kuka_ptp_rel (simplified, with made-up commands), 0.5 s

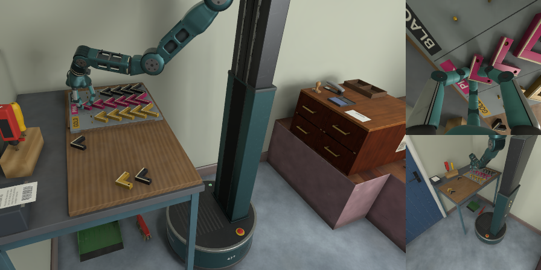R joints 21 36 62 -25 -67 -139, 577 -242 907, 0 0 -100, -52 86 0, 15, tips 0 -16 152, 14 8 152, -13 8 152. Torso joints 751. Base. Camera 559 945 1487, -37 -75 -55, -91 40 6

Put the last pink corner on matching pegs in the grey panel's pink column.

PTP_REL {A1 0.01, A2 -0.02, A3 0.07, A4 0.01, A5 -0.03, A6 -0.02}
GRIP(23.5)
SET_thumb({thumb_x -1.0, thumb_y -19.4, thumb_z 8.4})
SET_index({index_x 26.8, index_y 15.5, index_z 17.3})
SET_middle({middle_x -27.6, middle_y 12.5, middle_z 14.7})
